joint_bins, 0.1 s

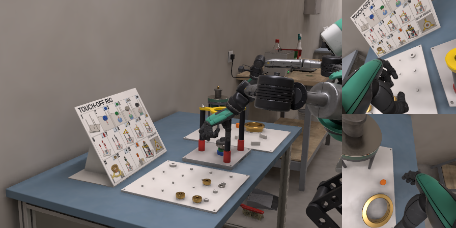R joints 111 66 -103 77 -98 77 -134, 561 -453 123, -27 18 -95, 78 -53 -33, 96, tips 15 -25 116, 21 119 116, 4 120 117, -12 120 114, -28 115 94. L joints 123 61 -116 129 58 -79 94, 475 208 120, 1 0 -100, -93 -37 -1, 20, tips 17 -23 106, 17 -71 108, 6 -43 74, -10 -40 66, -21 -39 59. Torso joints 225. Base. Camera -87 1592 587, 46 -86 -24, -88 -47 1

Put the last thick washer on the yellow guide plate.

128 128 128 128 128 128 128 255 128 128 128 128 128 128 128 128 128 128 128 128 128 128 128 124 139 124 135 119 121 140 52 128 128 128 128 128 128 128 128 128 128 128 128 128 128 128 128 128 128 128
